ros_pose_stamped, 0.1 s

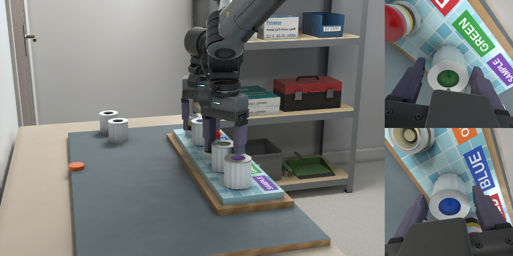R 141 49 96, 1 -1 -100, -96 29 -1, 70. L 140 240 96, 0 0 -100, -58 81 0, 70. Base. Camera 467 1295 474, -23 -93 -29, -97 24 -1
right_pose: {position: {x: 0.1410, y: 0.0492, z: 0.0957}, orientation: {x: -0.594, y: 0.805, z: -0.005, w: 0.000}}
right_gripper: {position: 0.0700}
left_pose: {position: {x: 0.1400, y: 0.2395, z: 0.0959}, orientation: {x: 0.304, y: -0.953, z: 0.001, w: 0.003}}
left_gripper: {position: 0.0702}
base: {forward: 0.0000, left: 0.0000, turn_left: 0.000}

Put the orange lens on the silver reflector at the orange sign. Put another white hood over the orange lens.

right_pose: {position: {x: 0.1411, y: 0.0492, z: 0.1097}, orientation: {x: -0.716, y: 0.699, z: -0.001, w: -0.002}}
left_pose: {position: {x: 0.1397, y: 0.2393, z: 0.0960}, orientation: {x: 0.522, y: -0.853, z: -0.002, w: 0.000}}
base: {forward: 0.0000, left: -0.0001, turn_left: 0.000}
